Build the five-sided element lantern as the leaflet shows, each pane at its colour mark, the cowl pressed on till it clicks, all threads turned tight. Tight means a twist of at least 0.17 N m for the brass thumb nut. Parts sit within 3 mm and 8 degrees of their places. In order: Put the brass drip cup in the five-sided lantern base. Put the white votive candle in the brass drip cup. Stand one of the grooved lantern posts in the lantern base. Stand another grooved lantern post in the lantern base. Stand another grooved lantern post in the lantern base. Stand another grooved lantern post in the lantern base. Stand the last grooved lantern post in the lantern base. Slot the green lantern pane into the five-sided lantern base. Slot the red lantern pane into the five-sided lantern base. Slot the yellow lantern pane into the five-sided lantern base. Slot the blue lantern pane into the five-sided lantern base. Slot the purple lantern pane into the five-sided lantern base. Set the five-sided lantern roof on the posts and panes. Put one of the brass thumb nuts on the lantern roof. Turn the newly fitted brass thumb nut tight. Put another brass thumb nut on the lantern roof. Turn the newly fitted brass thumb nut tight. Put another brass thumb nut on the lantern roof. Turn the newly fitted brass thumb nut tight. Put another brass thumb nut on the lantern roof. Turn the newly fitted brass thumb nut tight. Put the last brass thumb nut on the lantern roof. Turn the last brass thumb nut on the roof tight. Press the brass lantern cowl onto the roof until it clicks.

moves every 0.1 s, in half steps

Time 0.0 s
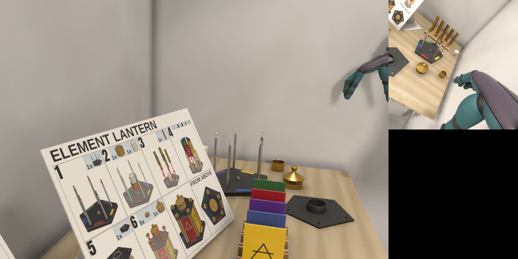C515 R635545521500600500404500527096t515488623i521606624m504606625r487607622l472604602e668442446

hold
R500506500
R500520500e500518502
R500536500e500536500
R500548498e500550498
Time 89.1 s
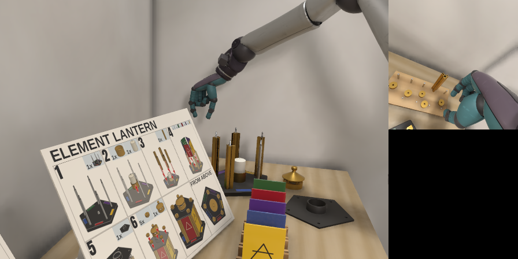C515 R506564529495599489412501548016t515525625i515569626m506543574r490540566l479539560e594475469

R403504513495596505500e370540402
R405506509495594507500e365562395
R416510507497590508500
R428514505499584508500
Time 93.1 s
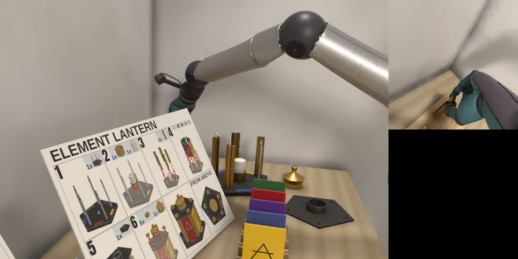C515 R484580532480598496479500598006t516532625i516562625m507543565r490541558l479540553e558501444

hold
Rm500501498r500501499l500501499
R502496498
hold
Rm500501500r499501499
hold
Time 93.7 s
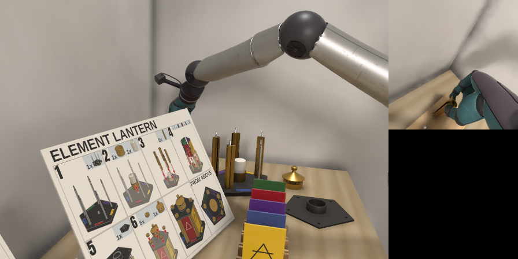C515 R484580532480598496479500598006t515532624i516562625m507545563r490542556l478542551e558501444

hold
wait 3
R502472498
R502444498
R502420498
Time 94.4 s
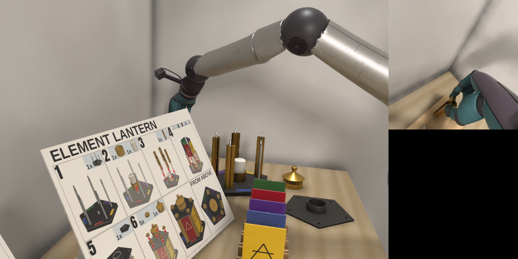C515 R484575532480598496479500598006t515532624i516562625m507545563r490542556l478542551e558499443

R502408498500504500500
R504388499500510500500t503518494i502483494r500501500
R511370494500516500500t503521493i503480493
R529360482500522500500t504524491i504477491
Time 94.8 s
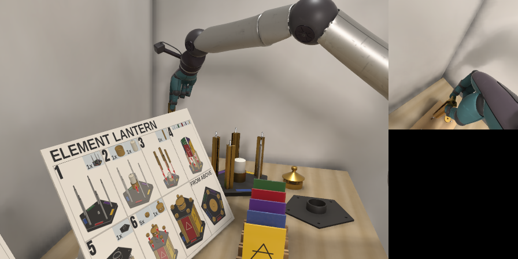C515 R485555532480598497485500599006t515533624i515562625m507545563r490543556l478542551e561493441

R554364468500526500500t504526489i505475489
R583388452500528500500t504529488i505472488
R607418438500528500500t504530487i506471487e549428407
R625454427498526500500e559430394
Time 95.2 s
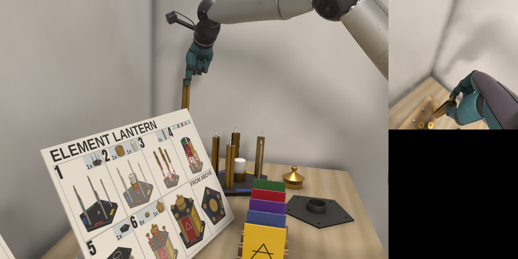C515 R499537523479598501501499600005t516533624i515562625m507545563r490543556l478542551e568481430

R636478422498524500500
R640494421498522498500
R640500421500522498500
R640502421500522498500
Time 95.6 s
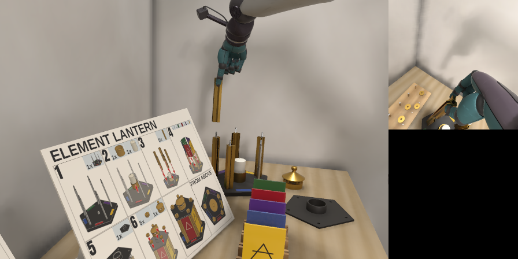C515 R523535510479598504515499599005t516533624i515562625m507545563r490543556l478542551e582470412

R638504423498522498500
R633510426498522498500
R622516432498522498500
R596524446498518498500
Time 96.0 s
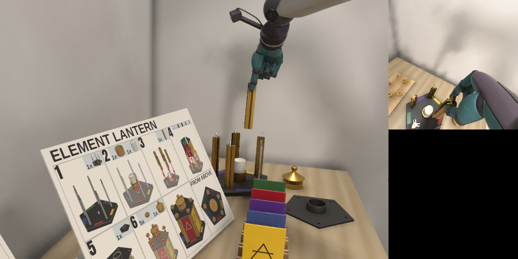C515 R545537497480598506528500596005t516533624i515562625m507545563r490543556l478542551e597464398

R569530462500514498500
R539524482500508498500
R519512493
hold
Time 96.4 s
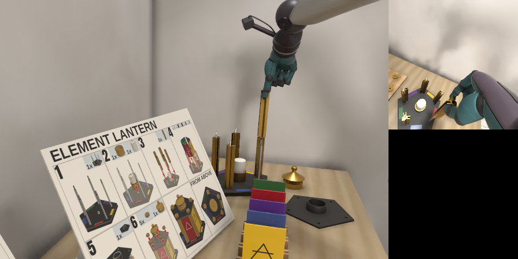C515 R551540494481598507532500595005t516533624i515562625m507545563r490543556l478542551e601465392

hold
hold
hold
hold
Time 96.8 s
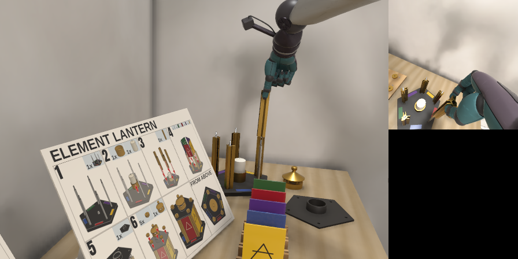C515 R551540494481598507532500595005t516533624i515562625m507545563r490543556l478542551e601465392

R502500502
hold
Rt503530487i506471486l500500499
hold
